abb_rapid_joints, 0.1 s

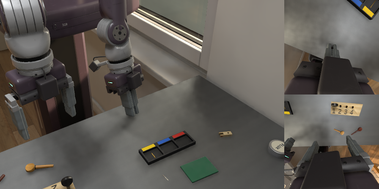R joints 17 8 48 99 0 25 -17, 367 -283 129, 1 0 -100, 0 -100 0, 94. L joints -45 26 60 78 -56 14 107, 354 -44 18, 24 3 -97, 13 -99 0, 5. Torso joints 741. Camera 830 -456 513, -59 56 -58, 69 73 0
T_ROB_R: MoveAbsJ [17.0,7.6,47.9,99.3,-0.2,24.7,-16.8], vmax, fine, tool0;
T_ROB_R: g_MoveTo 94.0;
T_ROB_L: MoveAbsJ [-45.1,25.5,60.3,77.8,-56.2,13.6,107.3], vmax, fine, tool0;
T_ROB_L: g_MoveTo 5.3;
Set_torso [741.5];

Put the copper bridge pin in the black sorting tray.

T_ROB_L: MoveAbsJ [-44.9,24.9,58.5,79.9,-54.9,13.8,105.7], vmax, fine, tool0;
T_ROB_L: g_MoveTo 38.3;
